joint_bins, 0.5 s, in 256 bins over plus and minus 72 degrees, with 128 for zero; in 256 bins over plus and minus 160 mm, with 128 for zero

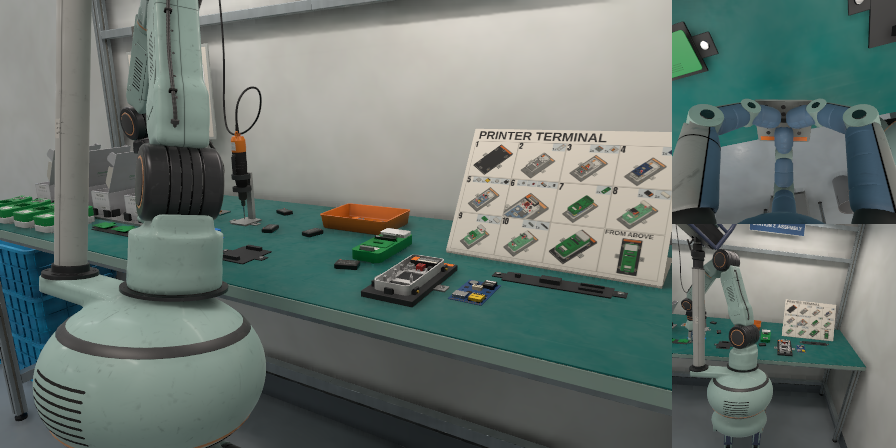R joints -61 14 125 -26 37 -143, 190 330 867, 11 -2 -99, -70 -71 -6, 7, tips 0 -12 132, 10 6 132, -9 5 132. Torso joints 191. Base. Camera -577 -651 1172, 81 54 -25, 55 -84 -4

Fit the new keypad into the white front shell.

137 120 138 132 124 140 0 128 128 128 128 128 128 128 128 128 128 128 128 128
